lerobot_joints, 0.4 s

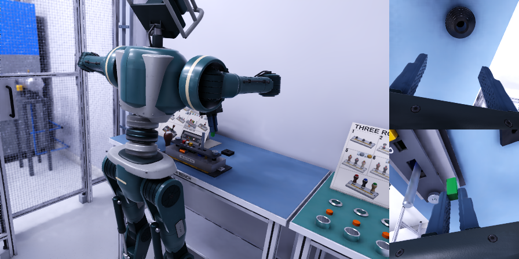R joints 89 15 -99 109 -91 99 10, 347 -56 160, -2 -30 -95, 100 -10 1, 13. L joints 96 90 -123 142 -111 74 -34, 246 313 106, 0 -1 -100, -100 -2 0, 73. Torso joints 487. Base. Camera -655 -759 540, 74 60 -30, 65 -76 8
{"right_j1.pos": 89.0, "right_j2.pos": 15.0, "right_j3.pos": -99.1, "right_j4.pos": 109.1, "right_j5.pos": -91.5, "right_j6.pos": 99.0, "right_j7.pos": 10.1, "right_grip.pos": 12, "left_j1.pos": 96.1, "left_j2.pos": 90.4, "left_j3.pos": -122.7, "left_j4.pos": 142.3, "left_j5.pos": -111.5, "left_j6.pos": 73.6, "left_j7.pos": -33.8, "left_grip.pos": 66, "t1.pos": 487.3, "forward.pos": 0.0, "left.pos": 0.0, "turn_left.pos": 0.0}

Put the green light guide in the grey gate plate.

{"right_j1.pos": 90.9, "right_j2.pos": 4.4, "right_j3.pos": -102.1, "right_j4.pos": 111.2, "right_j5.pos": -88.3, "right_j6.pos": 95.4, "right_j7.pos": 17.6, "right_grip.pos": 0, "left_j1.pos": 95.9, "left_j2.pos": 90.1, "left_j3.pos": -122.9, "left_j4.pos": 142.2, "left_j5.pos": -111.8, "left_j6.pos": 73.3, "left_j7.pos": -33.5, "left_grip.pos": 66, "t1.pos": 489.5, "forward.pos": 0.0, "left.pos": 0.0, "turn_left.pos": 0.0}
